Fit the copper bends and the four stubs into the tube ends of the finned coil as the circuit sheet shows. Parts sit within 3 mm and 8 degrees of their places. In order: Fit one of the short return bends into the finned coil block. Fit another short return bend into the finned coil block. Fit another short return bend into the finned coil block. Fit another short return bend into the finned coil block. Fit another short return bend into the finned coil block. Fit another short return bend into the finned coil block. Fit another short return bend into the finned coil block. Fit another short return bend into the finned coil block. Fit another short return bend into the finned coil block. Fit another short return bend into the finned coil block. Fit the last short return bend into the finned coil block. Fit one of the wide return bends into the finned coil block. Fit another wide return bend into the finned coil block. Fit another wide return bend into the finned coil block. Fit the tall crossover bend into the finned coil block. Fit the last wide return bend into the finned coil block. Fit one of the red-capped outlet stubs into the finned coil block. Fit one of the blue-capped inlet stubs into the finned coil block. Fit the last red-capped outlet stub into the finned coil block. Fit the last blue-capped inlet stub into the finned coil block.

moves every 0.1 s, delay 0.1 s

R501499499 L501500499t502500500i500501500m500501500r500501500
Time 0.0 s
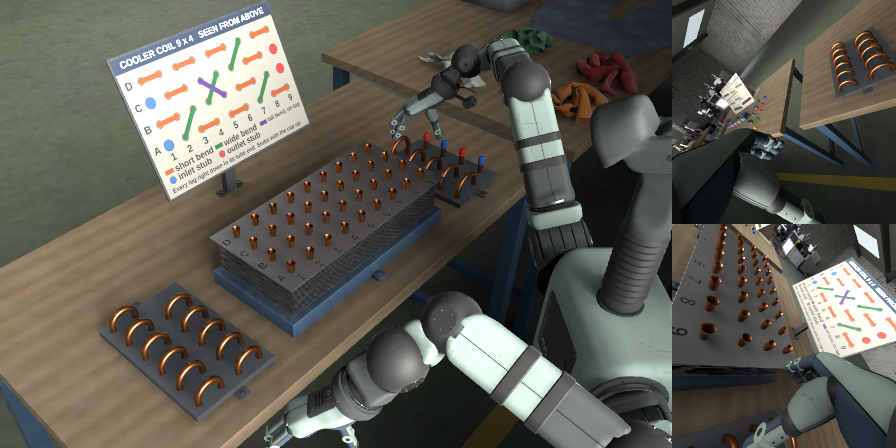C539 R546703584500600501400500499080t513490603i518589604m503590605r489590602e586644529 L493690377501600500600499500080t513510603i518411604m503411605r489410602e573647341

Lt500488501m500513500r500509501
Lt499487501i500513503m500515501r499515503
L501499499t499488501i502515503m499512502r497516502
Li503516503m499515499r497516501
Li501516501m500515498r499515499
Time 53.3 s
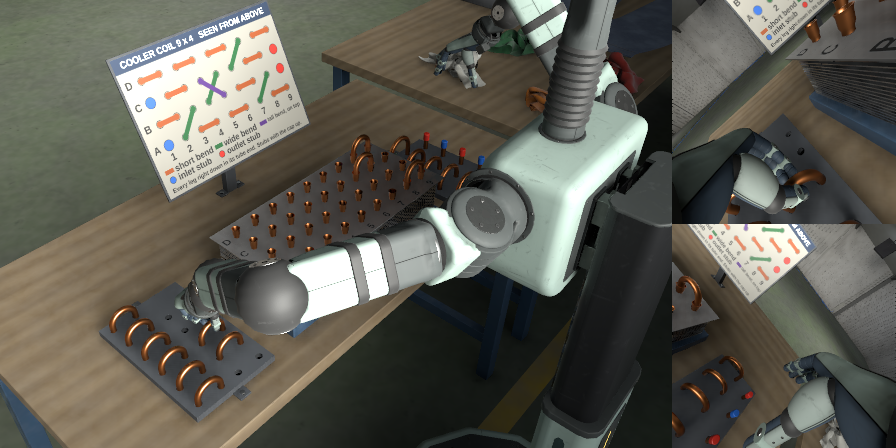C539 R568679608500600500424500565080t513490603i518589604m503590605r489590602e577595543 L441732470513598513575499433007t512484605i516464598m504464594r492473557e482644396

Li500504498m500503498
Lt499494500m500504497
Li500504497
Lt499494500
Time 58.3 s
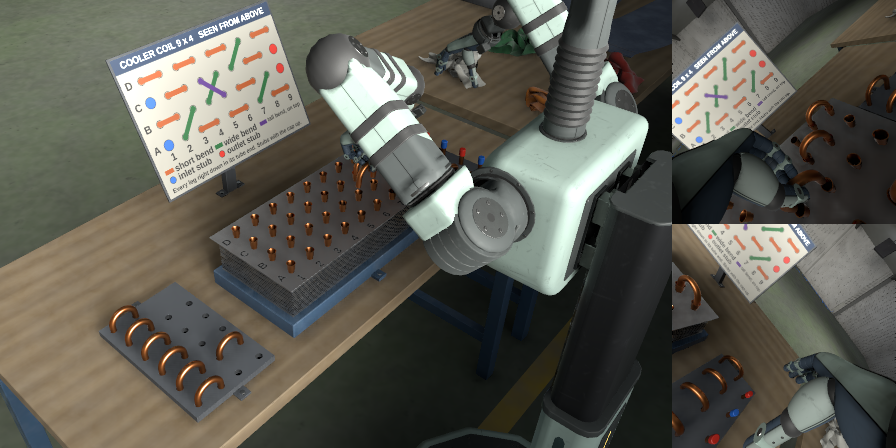C539 R569679609500600500424500565080t513490603i518589604m503590605r489590602e577595543 L515695544514598513574498433006t511486606i517467596m504466593r492473557e501607474

L499505499497503495500
L500505499
L500505499500500499500
L501506498
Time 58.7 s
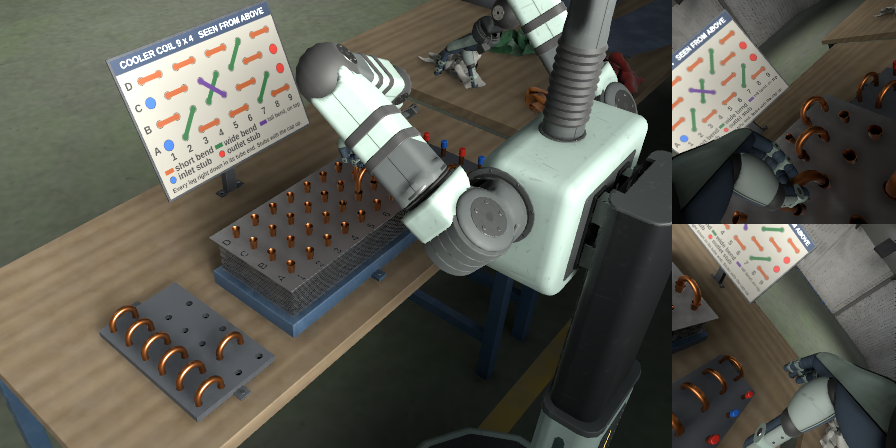C539 R569679609500600500424500565080t513490603i518589604m503590605r489590602e577595543 L515697545521597509572491431006t511486606i517467596m504466593r492473557e498610472

L501507498
L500507498
L500506499
L500503499499500499500
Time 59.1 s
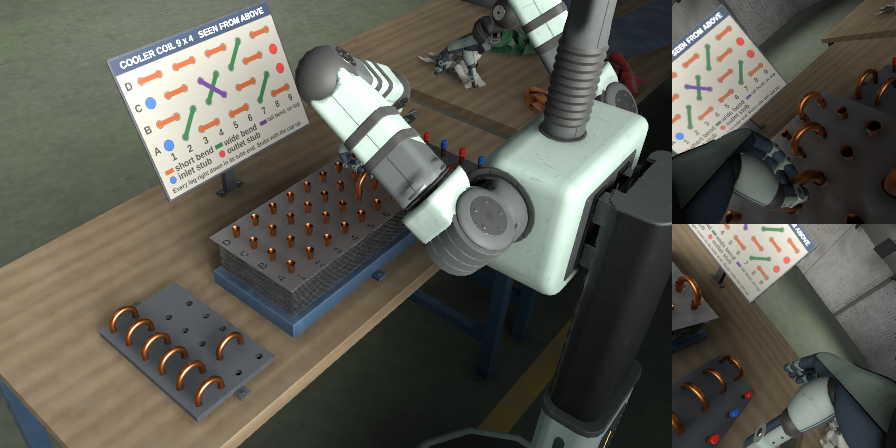C539 R569679609500600500424500565080t513490603i518589604m503590605r489590602e577595543 L515700544521597509572491431006t511486606i517467596m504466593r492473557e498611473

L500501499498500498500
hold
hold
Lt499504499i500501500m500499501
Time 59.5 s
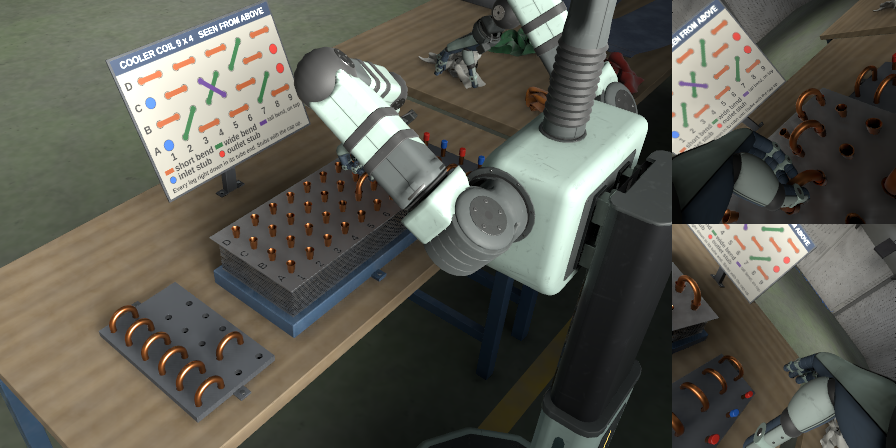C539 R569679609500600500424500565080t513490603i518589604m503590605r489590602e577595543 L515701545523597507572488431006t511486606i517467596m504466593r492473557e497612474

Lt501507499i500501500m500498502
Lt503513499i500500499
Lt506512499i500499500m500499501
Lt502509499i500499500m500500499
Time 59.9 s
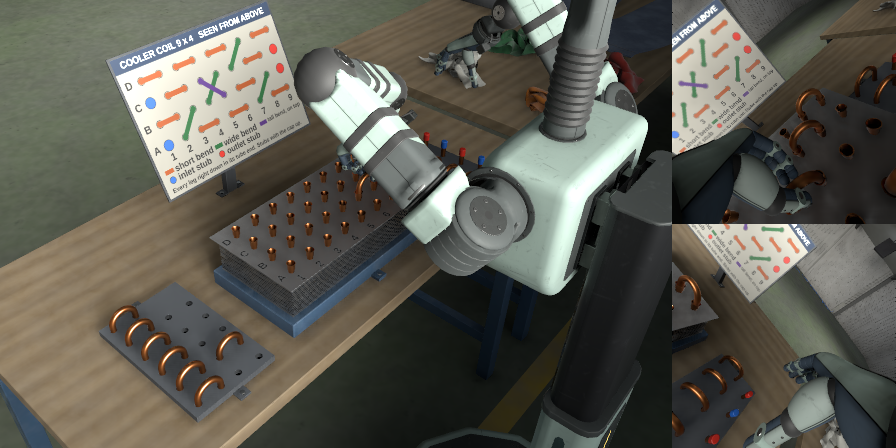C539 R569679609500600500424500565080t513490603i518589604m503590605r489590602e577595543 L515701545523597507572488431013t512492605i517467596m504465595r492473557e497612474

Lt499505499i500499501m500501499
Lt497501499i500499501
Lt499499500
Lt501496500
